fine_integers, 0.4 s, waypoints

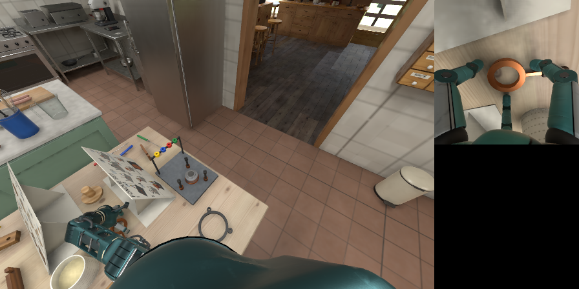R 494 299 818, 0 -1 -100, -94 33 0, 93, tips 0 -55 152, 47 27 152, -48 27 152. Base. Head -26 49. Camera 101 -34 1643, 59 -29 -75, -43 -90 0
49436,29922,81796,18151,-25547,79,9303,0,-5481,15229,4745,2739,15230,-4750,2743,15219,0,0,0,-4493,8501

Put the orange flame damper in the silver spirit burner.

49388,29975,81423,18326,-25572,22,8536,0,-5081,15229,4344,2489,15230,-4320,2475,15198,-9,0,10,-4463,8497
